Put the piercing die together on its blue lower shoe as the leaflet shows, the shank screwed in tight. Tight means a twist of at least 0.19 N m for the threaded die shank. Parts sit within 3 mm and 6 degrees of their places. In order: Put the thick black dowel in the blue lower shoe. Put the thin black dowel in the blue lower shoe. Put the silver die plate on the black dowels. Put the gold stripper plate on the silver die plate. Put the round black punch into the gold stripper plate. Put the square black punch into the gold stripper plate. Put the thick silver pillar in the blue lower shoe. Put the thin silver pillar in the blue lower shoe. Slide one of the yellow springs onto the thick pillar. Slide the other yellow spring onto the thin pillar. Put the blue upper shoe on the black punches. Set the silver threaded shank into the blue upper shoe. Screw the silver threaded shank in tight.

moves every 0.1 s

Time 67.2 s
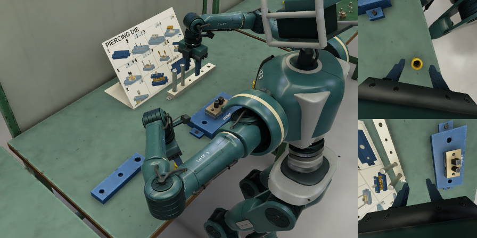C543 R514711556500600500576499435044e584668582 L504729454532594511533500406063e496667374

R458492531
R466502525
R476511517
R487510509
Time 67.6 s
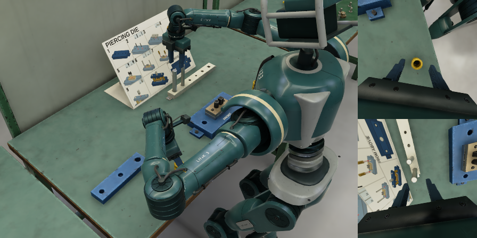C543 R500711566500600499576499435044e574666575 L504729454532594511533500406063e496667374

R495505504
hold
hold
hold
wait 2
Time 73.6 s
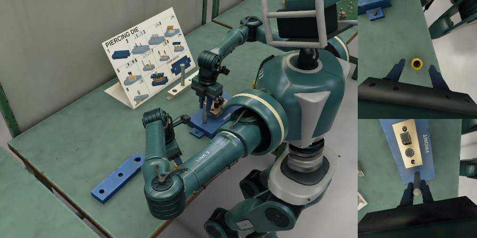C543 R529726514500600500576500435020e574673575 L504729454532594511533500406063e496667374

hold
hold
R500500500
hold
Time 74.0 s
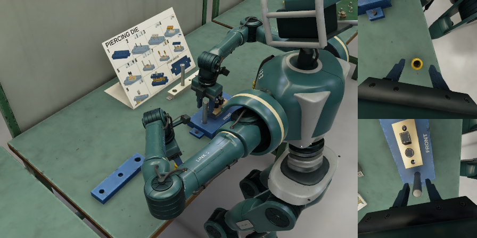C543 R529726514500600500576500435042e574673574 L504729454532594511533500406063e496667374

hold
R500493500
R500481500
R499471502
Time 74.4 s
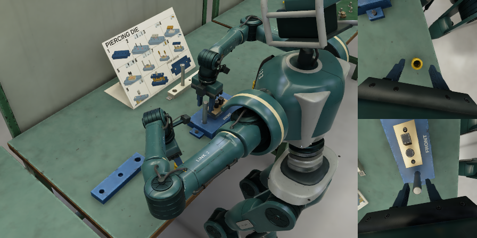C543 R529723514500600500576500435042e574671575 L504729454532594511533500406063e496667374

R499467505
R495470517
R489477533
R485485546
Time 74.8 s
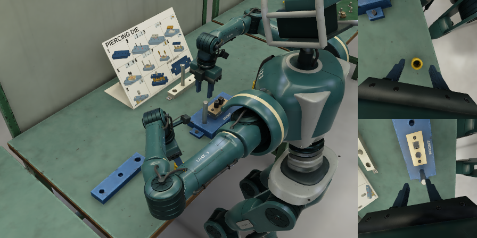C543 R526710521500600500576500435042e576665577 L504729454532594511533500406063e496667374

R483493552
R482498553
R482498553
R483498554
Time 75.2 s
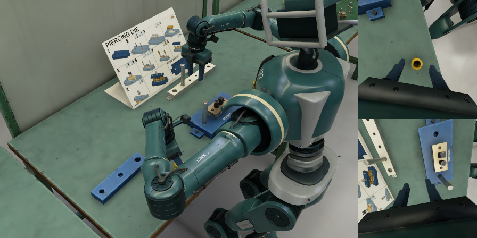C543 R518708544500600500576500435042e583664582 L504729454532594511533500406063e496667374

R483498554
R483499554
R482501553
R484506546
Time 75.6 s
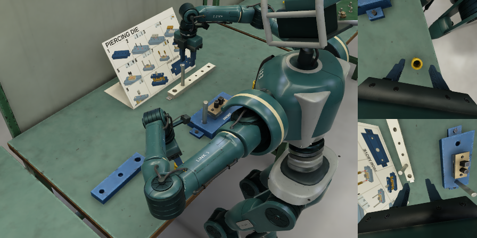C543 R511708568500600499576499435042e584663583 L504729454532594511533500406063e496667374

R488512533
R493512520
R497507509
R499503503
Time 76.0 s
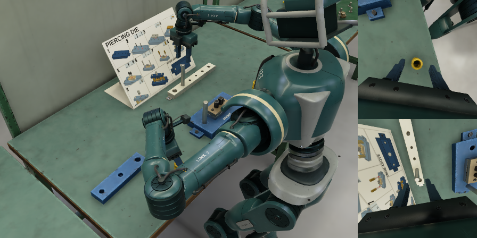C543 R508712578500600500576500435042e582665582 L504729454532594511533500406063e496667374

hold
hold
hold
hold
R500510499
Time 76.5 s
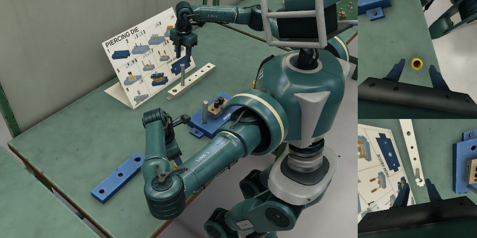C543 R508712578500600500576500435042e582665582 L504729454532594511533500406063e496667374

R500520499
R500525500
R500523500
R500522500
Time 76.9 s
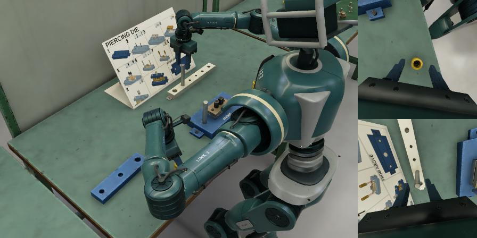C543 R508722578500600500576500435042e583669582 L504729454532594511533500406063e496667374

R500519500
R500512501
R500504500
hold
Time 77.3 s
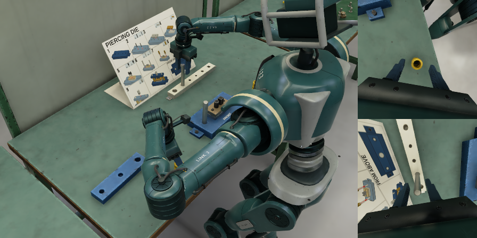C543 R508727578500600500576500435042e583672582 L504729454532594511533500406063e496667374

R500500500500500500467
hold
R500500500
hold
